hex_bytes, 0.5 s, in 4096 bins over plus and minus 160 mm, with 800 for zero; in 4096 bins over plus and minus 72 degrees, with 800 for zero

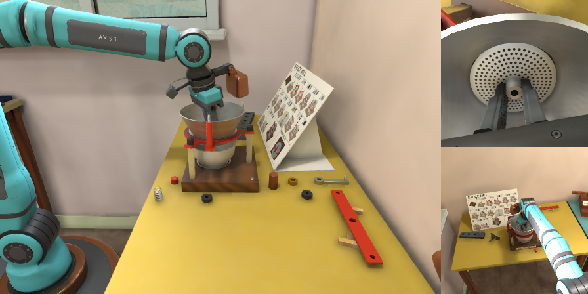R -27 312 781, 18 98 9, -46 0 89, 20. Base. Camera 455, -1 43 90, 100 2 0

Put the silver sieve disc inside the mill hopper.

826801888800800800FFF800800800
